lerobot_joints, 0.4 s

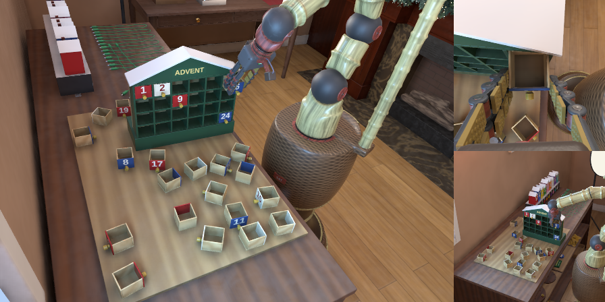R joints 6 -24 29 111 -30 71 109, 358 -163 248, -11 -47 -88, -97 23 0, 49. Torso joints 141. Camera 1095 444 778, -58 -48 -65, -70 70 11
{"j1.pos": 5.6, "j2.pos": -24.1, "j3.pos": 28.8, "j4.pos": 111.2, "j5.pos": -30.1, "j6.pos": 71.0, "j7.pos": 109.4, "grip.pos": 37, "t1.pos": 141.1}

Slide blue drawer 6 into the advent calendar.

{"j1.pos": 9.0, "j2.pos": -23.7, "j3.pos": 28.3, "j4.pos": 110.2, "j5.pos": -27.6, "j6.pos": 70.5, "j7.pos": 107.6, "grip.pos": 34, "t1.pos": 141.1}
